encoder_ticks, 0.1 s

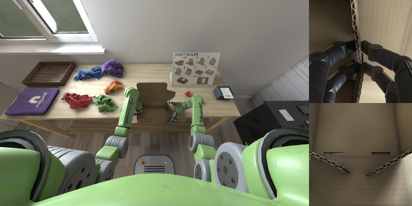R joints 13 -5 42 46 80 -114 21, 493 -121 825, 2 69 -72, 100 1 5, 126, tips 18 -97 130, 18 95 133, -18 94 134, -18 -93 134. L joints -8 -2 30 74 46 -128 -36, 490 138 836, 0 0 -100, 0 100 0, 0, tips 18 5 146, 18 -8 146, -18 -6 146, -18 7 146. Torso joints 771. Base. Head 0 58. Camera 102 -1 1603, 53 0 -85, -1 -100 0
2202,1994,2531,2568,2961,754,2282,126,18,-97,130,18,95,133,-18,94,134,-18,-93,134,1954,2029,2393,2885,2570,588,1641,0,18,5,146,18,-8,146,-18,-6,146,-18,7,146,771,0,0,2048,2043,2708

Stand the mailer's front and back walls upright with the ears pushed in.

2201,1994,2531,2568,2961,754,2282,126,18,-95,132,18,94,134,-18,93,134,-18,-94,134,1954,2029,2393,2886,2569,589,1641,0,18,-17,133,19,24,125,-17,27,124,-17,-25,124,771,0,0,2048,2043,2708
